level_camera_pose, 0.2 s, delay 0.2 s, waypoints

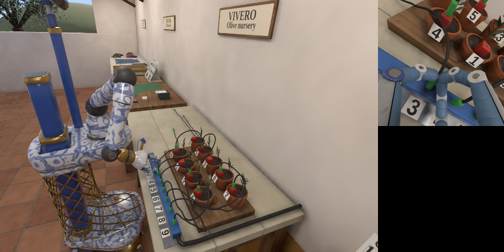R -133 614 798, 74 52 42, 49 1 -87, 1, tips 0 -13 133, 2 2 133, -8 6 132. Base. Camera 680, 1 45 89, 100 -3 0
R467654449574552542549501413001t500500500i500500500m500500500 B500500500

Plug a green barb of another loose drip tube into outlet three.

R464658448574553542549501413020t500522482i474484468m523485475
